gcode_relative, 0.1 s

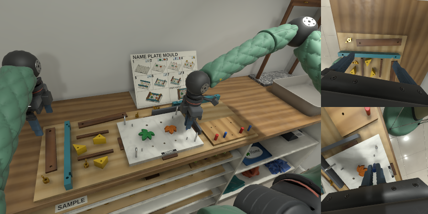R 507 213 124, 0 -1 -100, -99 15 0, 11. L 608 751 183, 0 0 -100, 99 -15 0, 110. Camera 26 570 647, 73 -33 -60, -35 -93 9

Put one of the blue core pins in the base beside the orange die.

T1 G91 G1 X1.1 Y13.0 Z-13.5 A0.0 B0.0 C0.0 S0.0
T2 G91 G1 X0.1 Y-0.1 Z0.0
